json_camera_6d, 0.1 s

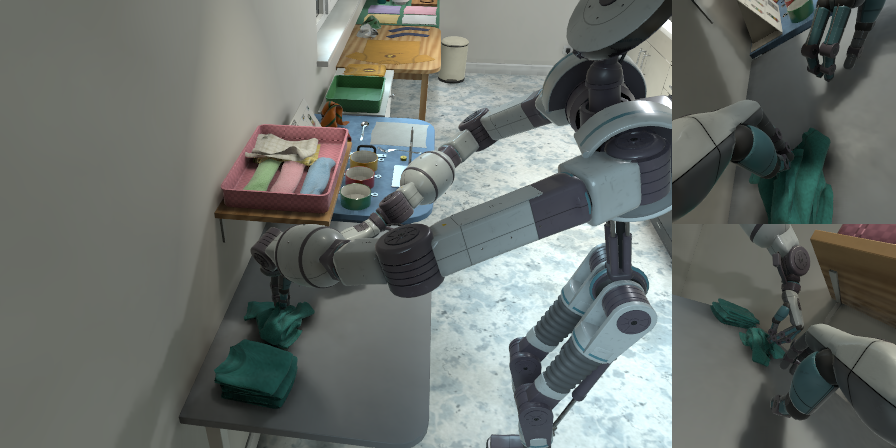R 16 138 1731, -37 88 31, -83 -16 -54, 50, tips 21 23 153, 30 93 155, 5 93 154. L -150 220 1631, 4 92 39, 16 38 -91, 0, tips 19 -50 153, 30 -58 153, 3 -64 156. Base. Camera 1892, -1 -83 -56
{"right": {"position": [0.016, 0.138, 1.731], "rotation": [0.426, 0.454, -0.783, -0.826, -0.156, -0.541], "gripper": 0.050, "thumb": [0.021, 0.023, 0.153], "index": [0.030, 0.093, 0.155], "middle": [0.005, 0.093, 0.154]}, "left": {"position": [-0.150, 0.220, 1.631], "rotation": [0.986, -0.098, 0.134, 0.162, 0.381, -0.910], "gripper": 0.000, "thumb": [0.019, -0.050, 0.153], "index": [0.030, -0.058, 0.153], "middle": [0.003, -0.064, 0.156]}, "base": [0.000, 0.000, 0.000]}

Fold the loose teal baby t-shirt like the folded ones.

{"right": {"position": [0.016, 0.138, 1.731], "rotation": [0.426, 0.454, -0.783, -0.827, -0.155, -0.540], "gripper": 0.050, "thumb": [0.022, 0.023, 0.153], "index": [0.030, 0.093, 0.155], "middle": [0.005, 0.093, 0.154]}, "left": {"position": [-0.146, 0.215, 1.615], "rotation": [0.972, -0.143, 0.186, 0.230, 0.428, -0.874], "gripper": 0.000, "thumb": [0.025, -0.082, 0.139], "index": [0.028, -0.040, 0.145], "middle": [0.007, -0.050, 0.149]}, "base": [0.000, 0.000, 0.000]}
